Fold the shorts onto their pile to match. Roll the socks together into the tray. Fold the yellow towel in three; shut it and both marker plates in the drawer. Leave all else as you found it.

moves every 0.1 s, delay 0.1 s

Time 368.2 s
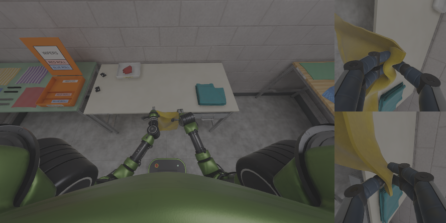C561 R524697354488556582492417555000t500495645i512504647m488504647e559653237 L474696354493574566493433574000t500510645i512493646m488494647e436652230 E500562

hold
hold
hold
hold
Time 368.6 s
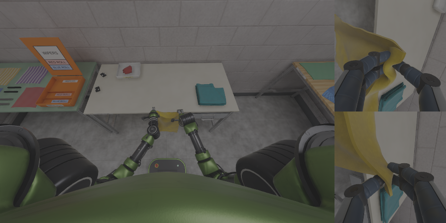C561 R524697354488556582492417555000t500495645i512504647m488504647e559653237 L474696354493574566493433574000t500510645i512493646m488494647e436652231 E500562

hold
hold
hold
hold
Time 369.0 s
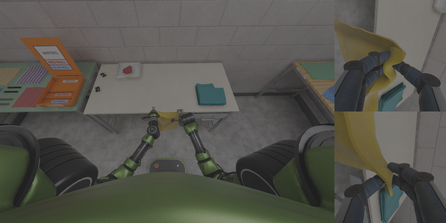C561 R524696354488556582492417555000t500495645i512504647m488504647e559653237 L474696354493574566493433574000t500510645i512493646m488494647e436652231 E500562

hold
hold
hold
hold
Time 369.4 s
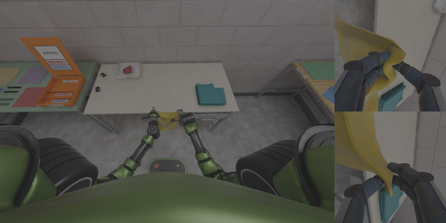C561 R524696354488556582492417555000t500495645i512504647m488504647e559653237 L474696354493574566493433574000t500510645i512493646m488494647e436652231 E500562

hold
hold
hold
hold
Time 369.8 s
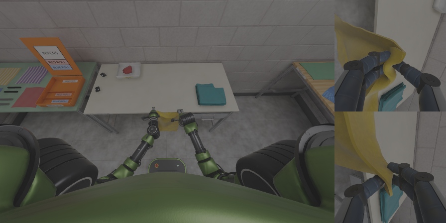C561 R524696354488556582492417555000t500495645i512504647m488504647e559653237 L474696354493574566493433574000t500510645i512493646m488494647e436652231 E500562

hold
hold
hold
hold
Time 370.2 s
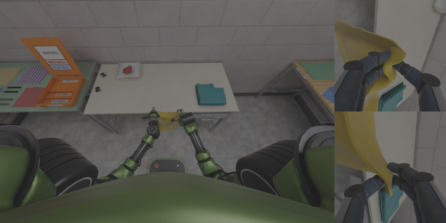C561 R524696354488556582492417555000t500495645i512504647m488504647e559653237 L474696354493574566493433574000t500510645i512493646m488494647e436652231 E500562

hold
hold
hold
hold
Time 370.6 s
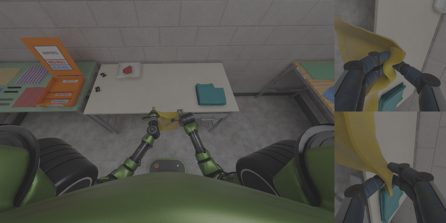C561 R524696354488556582492417555000t500495645i512504647m488504647e559653237 L474696354493574566493433574000t500510645i512493646m488494647e436652231 E500562

hold
hold
hold
hold
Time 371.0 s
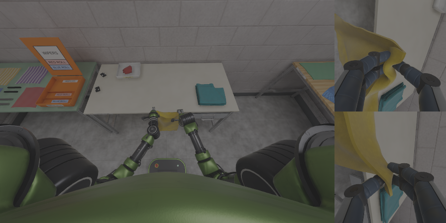C561 R524696354488556582492417555000t500495645i512504647m488504647e559653237 L474696354493574566493433574000t500510645i512493646m488494647e436652231 E500562

hold
hold
hold
hold
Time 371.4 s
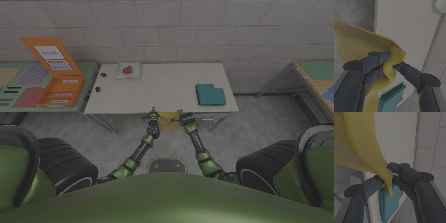C561 R524696354488556582492417555000t500495645i512504647m488504647e559653237 L474696354493574566493433574000t500510645i512493646m488494647e436652231 E500562

hold
hold
hold
R501506499497500500500 L500505499498501500500
R501512499494501500500 L499512499495501499500
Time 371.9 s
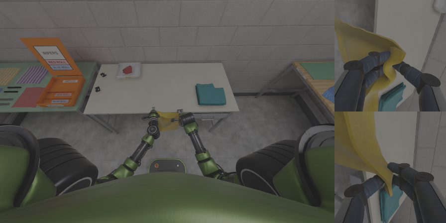C561 R524697354488557582492418556000t500495645i512504647m488504647e559653238 L474697354493575566493434575000t500510645i512493646m488494647e436652231 E500562

R502517499492501499500 L498517500493501499500
R501519500491502499500 L498520500492501499500
R502522499491502499500 L498522500491501500500
R502523500490502499500 L498523499491501499500
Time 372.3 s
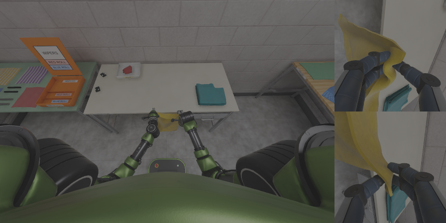C561 R525704354490565575492424564000t500495645i512504647m488504647e557653242 L473704354495581559493441581000t500510645i512493646m488494647e438652232 E500562

R502524499489501499500 L498524499490501499500
R502524499488501499500 L498524499490501499500
R502525499488502499500 L497525499490501499500
R502524499489502499500 L498524499490501499500
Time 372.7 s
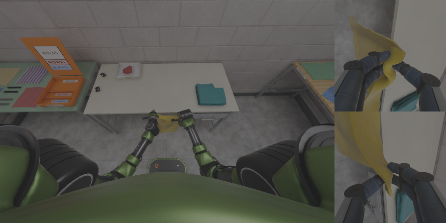C561 R526714354492575566492434574000t500495645i512504647m488504647e555653249 L473713354497587548494452587000t500510645i512493646m488494647e440653235 E500562

R502523499490502499500 L497523500490501500500
R502521499490501499500 L498522499491501500500
R502519500491501499500 L498520499492501499500
R502517500492501499500 L499517499493501499500
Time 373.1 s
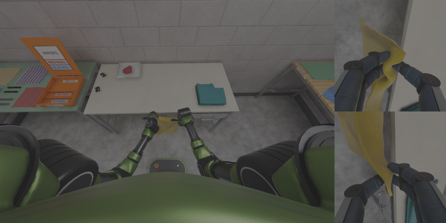C561 R526722354494582556493443582000t500495645i512504647m488504647e553653255 L472722354498592538494462592000t500509645i512493646m488494647e442653239 E500562

R501511499495501499500 L499511499
L500504500498500500500
hold
R500499499 L500499499
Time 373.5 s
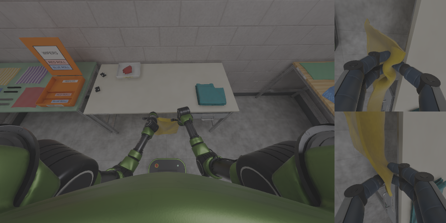C561 R527725354496585553493447585000t500495645i512504647m488504647e552653257 L472725354498594534495466594000t500509645i512493646m488494647e443653241 E500562

hold
hold
hold
hold
